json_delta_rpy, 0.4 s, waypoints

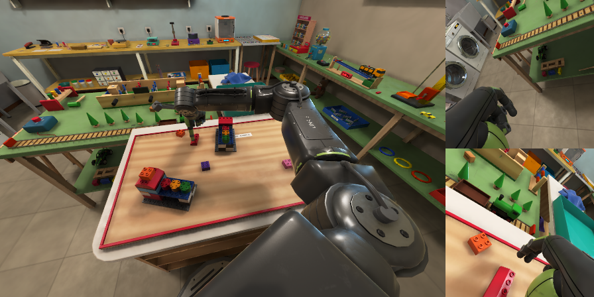R 586 -248 74, 0 0 -100, 82 -57 0, 83, tips 15 -2 124, 23 95 126, 6 96 125, -10 40 66, -21 39 60. L 548 375 130, -4 -1 -100, -99 -16 4, 33, tips 15 -14 110, 15 -80 111, 6 -44 74, -10 -41 66, -22 -40 59. Base. Head -36 45. Camera 89 -46 486, 57 -41 -71, -58 -81 0

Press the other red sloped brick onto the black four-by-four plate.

{"right": {"position": {"x": 1.3, "y": 1.4, "z": -14.8}, "rotation": {"roll": 0.0, "pitch": 0.1, "yaw": -3.4}, "thumb": {"thumb_x": -0.3, "thumb_y": 0.2, "thumb_z": -0.2}, "index": {"index_x": -0.2, "index_y": 0.4, "index_z": 0.0}, "middle": {"middle_x": 0.0, "middle_y": -0.2, "middle_z": 0.0}, "ring": {"ring_x": 0.0, "ring_y": 0.1, "ring_z": 0.1}, "little": {"little_x": 0.2, "little_y": -0.1, "little_z": 0.0}}, "left": {"position": {"x": 0.4, "y": -1.2, "z": 0.1}, "rotation": {"roll": 0.0, "pitch": 0.2, "yaw": 0.0}, "thumb": {"thumb_x": -0.1, "thumb_y": 0.4, "thumb_z": 0.4}, "index": {"index_x": 0.1, "index_y": -0.5, "index_z": -0.3}, "middle": {"middle_x": 0.0, "middle_y": 0.0, "middle_z": 0.1}, "ring": {"ring_x": 0.0, "ring_y": -0.1, "ring_z": -0.5}, "little": {"little_x": 0.2, "little_y": 0.0, "little_z": 0.1}}, "base": {"forward": -0.2, "left": 0.4, "turn_left": 0.0}}
